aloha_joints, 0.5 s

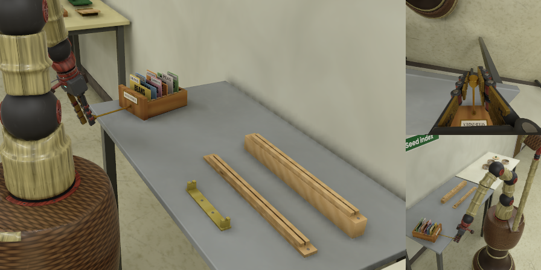R joints -35 5 41 107 -41 22 91, 470 226 33, 29 -10 -95, 32 95 0, 21. Torso joints 212. Base. Camera -656 -765 775, 79 39 -48, 46 -89 4
[-0.609, 0.079, 0.708, 1.867, -0.711, 0.381, 1.584, 0.16, 0.212, 0.000, 0.000, 0.000]

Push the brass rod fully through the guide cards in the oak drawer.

[-0.589, 0.105, 0.683, 1.864, -0.673, 0.381, 1.528, 0.00, 0.212, 0.000, 0.000, 0.000]
